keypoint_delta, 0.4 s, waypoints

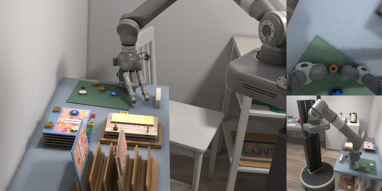R -3 857 1739, 4 100 -6, 45 -7 -89, 24, tips 0 -25 158, 30 123 158, 0 22 160, -30 125 157. Base. Camera 866, 3 45 89, 100 -7 0

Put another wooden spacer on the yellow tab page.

R500500500505499490495501510t500506500i500502498m500493500r500500500 B500500500
